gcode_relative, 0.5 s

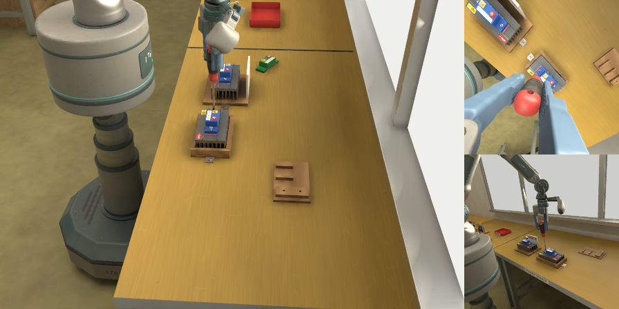R 423 -280 998, -4 1 -100, 51 -86 -3, 31. Base. Camera 580 -1503 1666, -8 78 -62, 100 9 -1

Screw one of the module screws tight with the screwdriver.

G91 G1 X-2.2 Y-2.7 Z0.0 A0.3 B0.3 C-12.6 S0.1
